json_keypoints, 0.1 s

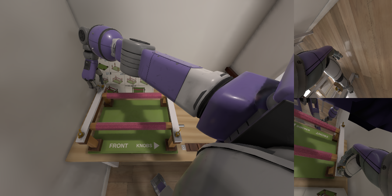R 614 -113 962, 9 -15 -98, -46 87 -18, 18, tips 15 30 124, 23 63 125, 7 63 126, -10 40 66. L -195 247 483, -65 -65 -40, 31 -70 64, 96, tips 15 12 123, 21 -106 124, 4 -106 125, -13 -107 122. Base. Head -40 50. Camera 139 -49 1327, 49 -42 -76, -64 -76 0
{"right": {"points": [603.4, -94.7, 1080.3, 622.9, -129.5, 965.6, 605.5, -96.9, 958.9], "thumb": [14.8, 30.4, 124.1], "index": [23.4, 62.9, 125.5], "middle": [6.8, 62.9, 125.5], "ring": [-10.0, 40.2, 66.2]}, "left": {"points": [-117.9, 325.4, 530.4, -177.2, 206.5, 520.3, -213.6, 287.6, 445.7], "thumb": [15.1, 12.1, 123.1], "index": [21.1, -105.7, 124.2], "middle": [4.0, -106.2, 125.3], "ring": [-12.5, -106.9, 121.5]}, "base": [0.0, 0.0, 0.000], "head": [-0.700, 0.868]}

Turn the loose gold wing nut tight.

{"right": {"points": [608.0, -93.1, 1073.7, 620.6, -131.4, 959.2, 609.4, -96.5, 952.3], "thumb": [15.0, 31.3, 124.3], "index": [23.4, 62.4, 125.4], "middle": [6.8, 62.8, 125.6]}, "left": {"points": [-117.9, 324.7, 530.7, -177.4, 205.9, 520.5, -213.6, 287.1, 445.9]}, "base": [0.0, -0.1, 0.000]}
